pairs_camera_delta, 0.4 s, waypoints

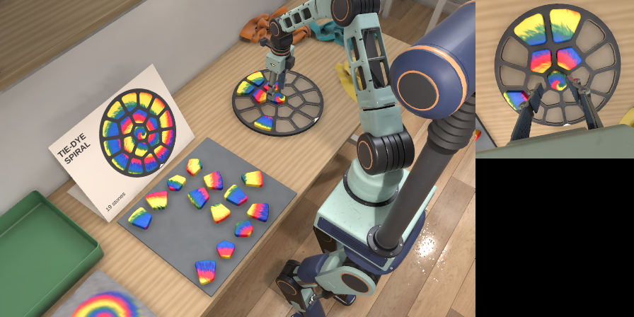R 142 -252 1634, -1 60 80, 55 -67 50, 59. Base. Camera 1224, 0 -60 -80

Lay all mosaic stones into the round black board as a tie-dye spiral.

position x=-94 y=+76 z=-74 rotation rx=-0.3 ry=+13.0 rz=+17.6 grip=+1 | base forward=+0 left=+0 turn_left=+0.0
